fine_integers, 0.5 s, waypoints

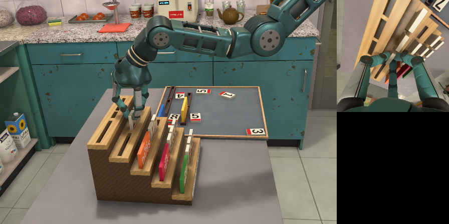R 612 263 178, 8 2 -100, -97 -21 -8, 8, tips 0 -16 154, 10 6 151, -9 5 151. Base. Camera 179 1066 644, 34 -82 -46, -93 -35 -6
61246,26292,17837,-23879,19358,-810,850,0,-1593,15381,956,552,15121,-924,534,15115,0,0,0

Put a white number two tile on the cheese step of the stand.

61200,26193,17808,-23881,19360,-810,2125,0,-2150,15308,1614,914,15154,-1559,911,15162,-28,0,-3
